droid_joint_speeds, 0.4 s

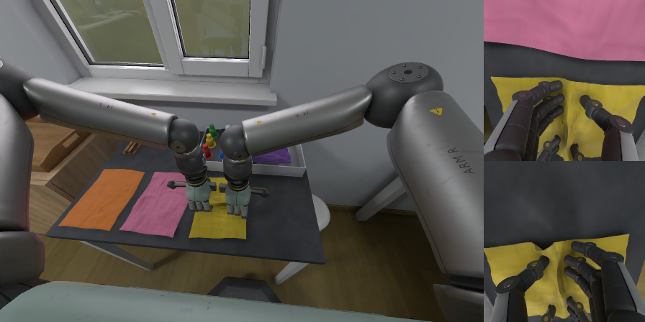R joints 104 3 -110 108 -67 8 14, 402 42 19, -1 0 -100, -100 0 1, 23, tips 0 -34 145, 23 19 147, 0 7 147, -23 5 147. L joints 110 35 -121 127 -66 3 -3, 405 164 19, -2 0 -100, 100 -1 -2, 23, tips 0 34 145, 23 -12 147, 0 -7 147, -23 -6 147. Torso joints 604. Base. Head 5 48. Camera 132 8 569, 66 6 -75, 9 -100 0

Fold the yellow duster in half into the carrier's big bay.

[0.00, 0.00, 0.00, 0.00, 0.00, 0.01, 0.00, 0.91, 0.000, 0.021, -0.006, 0.000, -0.011, -0.002, 0.000, -0.010, -0.004, 0.000, -0.009, -0.006, 0.00, 0.00, 0.00, 0.00, 0.00, 0.00, -0.01, 0.91, 0.000, -0.023, -0.005, 0.000, 0.013, -0.003, 0.000, 0.010, -0.004, 0.000, 0.010, -0.006, 0.000, 0.000, 0.000, 0.000, 0.00, 0.00]
